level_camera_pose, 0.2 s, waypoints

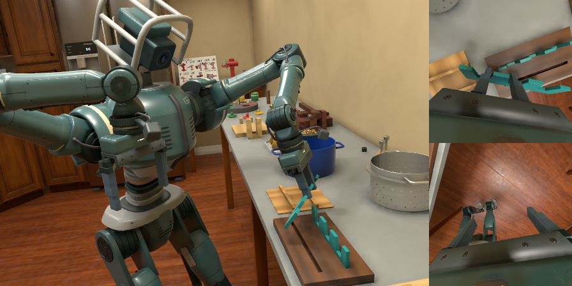R -171 285 655, -1 100 -1, -62 -1 -78, 110. L 212 431 901, 30 95 -12, -47 4 -88, 40. Base. Camera 543, -3 29 96, 100 10 0
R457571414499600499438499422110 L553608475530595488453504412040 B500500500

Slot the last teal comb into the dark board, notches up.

R457571414500600500438500422110 L546608463566575496491502400030
